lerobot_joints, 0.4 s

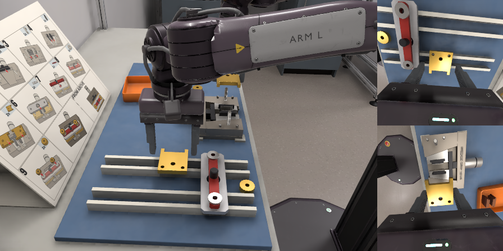R joints 2 -1 -26 91 -12 -93 -53, 420 -37 118, 0 -1 -100, 100 1 0, 58. L joints 25 8 -8 58 -54 -76 -32, 537 198 75, 0 0 -100, 100 2 0, 70. Torso joints 943. Base. Camera 490 641 450, 3 -81 -59, -100 -5 2
{"right_j1.pos": 2.0, "right_j2.pos": -1.3, "right_j3.pos": -26.1, "right_j4.pos": 91.3, "right_j5.pos": -11.6, "right_j6.pos": -93.4, "right_j7.pos": -53.1, "right_grip.pos": 52, "left_j1.pos": 25.1, "left_j2.pos": 8.3, "left_j3.pos": -8.1, "left_j4.pos": 57.7, "left_j5.pos": -53.8, "left_j6.pos": -76.3, "left_j7.pos": -32.1, "left_grip.pos": 64, "t1.pos": 943.4, "forward.pos": 0.0, "left.pos": 0.0, "turn_left.pos": 0.0}

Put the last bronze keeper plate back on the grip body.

{"right_j1.pos": 2.7, "right_j2.pos": -1.2, "right_j3.pos": -27.4, "right_j4.pos": 88.0, "right_j5.pos": -11.2, "right_j6.pos": -90.4, "right_j7.pos": -52.2, "right_grip.pos": 44, "left_j1.pos": 25.3, "left_j2.pos": 9.1, "left_j3.pos": -9.6, "left_j4.pos": 56.8, "left_j5.pos": -52.5, "left_j6.pos": -74.5, "left_j7.pos": -33.0, "left_grip.pos": 64, "t1.pos": 943.5, "forward.pos": -0.1, "left.pos": 0.0, "turn_left.pos": 0.0}
